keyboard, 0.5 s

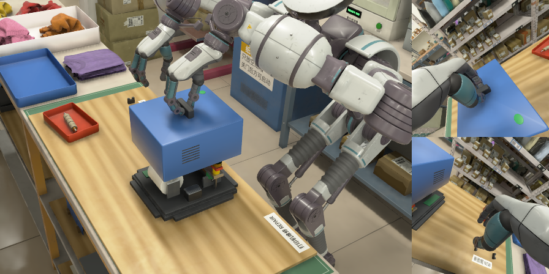R -139 761 1406, 0 100 0, -87 0 -50, 43, tips 21 26 153, 30 89 155, 6 89 154. L -31 680 1121, 0 100 0, 86 0 52, 13, tips 21 -45 153, 30 -78 154, 6 -79 154. Base. Camera 1815, 2 57 82, 100 -3 0

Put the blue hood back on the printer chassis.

L> a1 f69 x13 thumb 1 1 1 index 0 1 0
